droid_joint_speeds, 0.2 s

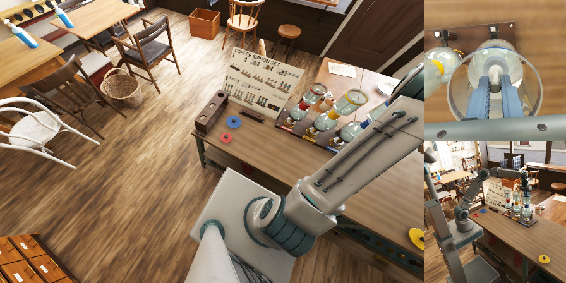R joints 6 38 -30 71 25 67 -38, 651 -240 1090, 19 -1 -98, 0 -100 1, 13. Torso joints 529. Base. Camera -22 183 1520, 39 23 -89, 52 -86 0

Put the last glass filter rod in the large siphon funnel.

[0.00, 0.04, 0.03, 0.07, 0.02, -0.10, -0.02, 1.00, 0.000, 0.000, 0.000, 0.00]
